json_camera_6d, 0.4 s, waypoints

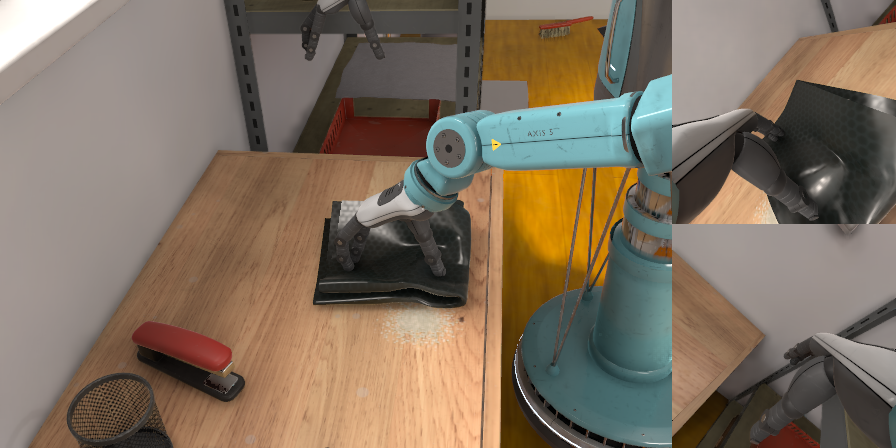R 14 -284 1129, 8 80 60, -98 -6 20, 96, tips 15 -12 123, 21 106 124, 4 106 125. L 75 50 894, 13 80 58, 93 10 -35, 96, tips 15 12 123, 21 -104 125, 4 -106 125. Camera 1411, -8 -80 -60
{"right": {"position": [0.014, -0.284, 1.129], "rotation": [-0.196, 0.601, -0.775, -0.977, -0.056, 0.204], "gripper": 0.096, "thumb": [0.015, -0.012, 0.123], "index": [0.021, 0.106, 0.124], "middle": [0.004, 0.106, 0.125]}, "left": {"position": [0.075, 0.050, 0.894], "rotation": [0.339, -0.591, 0.732, 0.931, 0.101, -0.351], "gripper": 0.096, "thumb": [0.015, 0.012, 0.123], "index": [0.021, -0.104, 0.125], "middle": [0.004, -0.106, 0.125]}}

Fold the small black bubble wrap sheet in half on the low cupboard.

{"right": {"position": [0.014, -0.284, 1.129], "rotation": [-0.196, 0.601, -0.775, -0.977, -0.056, 0.204], "gripper": 0.096, "thumb": [0.015, -0.012, 0.123], "index": [0.021, 0.106, 0.124], "middle": [0.004, 0.106, 0.125]}, "left": {"position": [0.070, 0.049, 0.896], "rotation": [0.346, -0.585, 0.733, 0.929, 0.108, -0.353], "gripper": 0.096, "thumb": [0.015, 0.012, 0.123], "index": [0.021, -0.105, 0.125], "middle": [0.004, -0.107, 0.125]}}
